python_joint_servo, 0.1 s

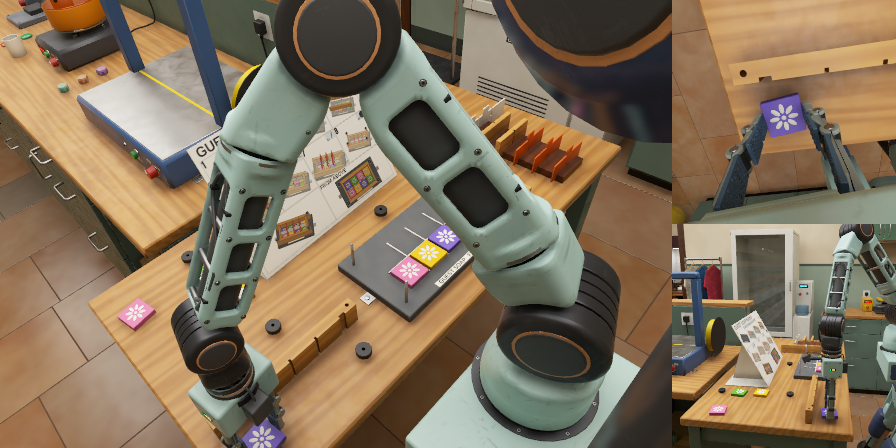R joints -20 32 29 127 -33 28 68, 295 270 41, 0 0 -100, 13 -99 0, 52. Torso joints 412. Base. Camera -51 341 774, 56 -44 -70, -69 -72 -10
arm.servo_j([-0.345, 0.560, 0.511, 2.219, -0.579, 0.490, 1.181])
arm.gripper.move(0.052)
torso.move(0.412)
base.move(0.000, 0.000, 0.000)

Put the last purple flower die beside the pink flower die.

arm.servo_j([-0.223, 0.463, 0.598, 2.240, -0.484, 0.563, 1.068])
arm.gripper.move(0.047)
